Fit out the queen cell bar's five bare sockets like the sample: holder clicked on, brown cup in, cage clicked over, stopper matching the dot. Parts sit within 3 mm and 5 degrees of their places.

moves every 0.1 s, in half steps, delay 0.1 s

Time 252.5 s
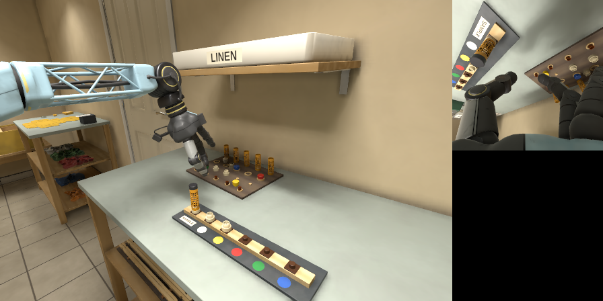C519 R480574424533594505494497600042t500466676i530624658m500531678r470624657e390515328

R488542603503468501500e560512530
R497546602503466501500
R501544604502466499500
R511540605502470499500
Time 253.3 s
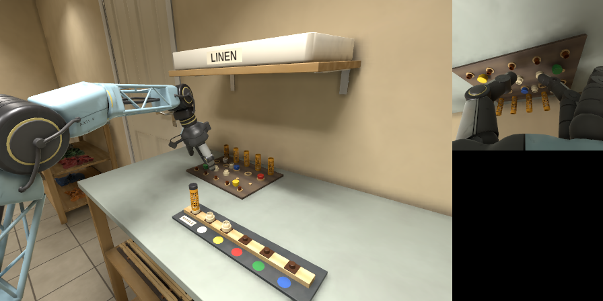C519 R482589466529594517458496591042t500466676i530623658m500531678r470624657e418525349

R523510547
R516506525
R510504512
hold
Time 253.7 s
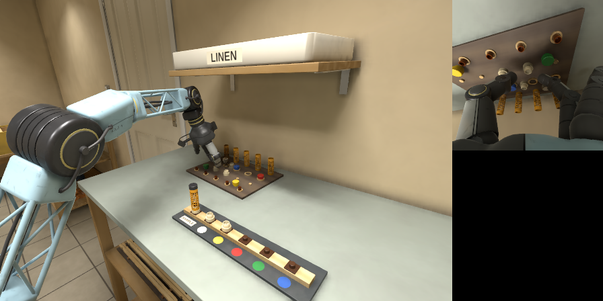C519 R486591474529594518458496591042t500466676i530623658m500531678r470624657e423529355

R501500502
hold
hold
R497512499t500504500m500496500
R497522499t500505500m500494500
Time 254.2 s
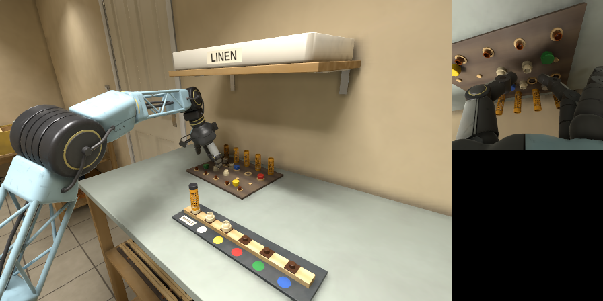C519 R487591475529594518458496591041t500466676i530623658m500531678r470624657e423529355

R497528499t500505500m500494500
R499522498t500505500m500494500
R498514501t500505500m500494500
R500506500t500505500m500494500
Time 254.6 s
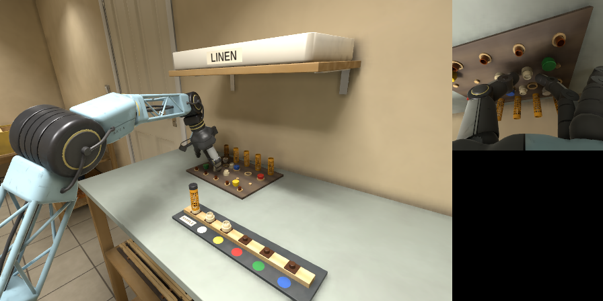C519 R486596475529594518458496591029t500472676i530623658m500524678r470624657e423529355

Rt500505500m500494500
R499502498t500505500m500494500
R500502500t500505500m500494500
Rt500505500m500494500
